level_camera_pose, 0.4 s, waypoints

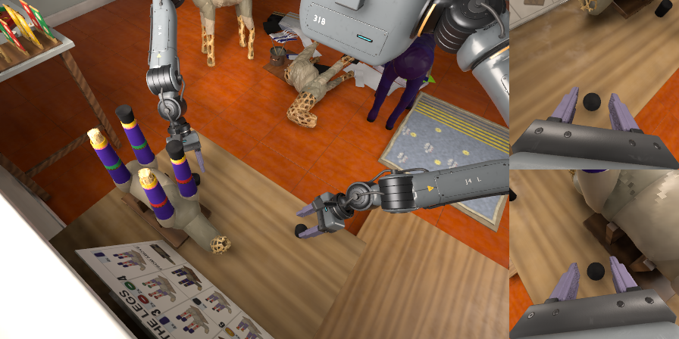R -176 766 510, 22 82 -53, -93 0 -38, 56. L 170 767 331, -57 82 -1, -3 0 100, 56. Base. Camera 838, 3 83 56, 100 -3 0
R456692377522582447407500462056 L542692333443582499497500600056 B500500500

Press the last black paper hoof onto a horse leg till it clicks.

R456701378521582447407500462056 L543701333443582498496500600056
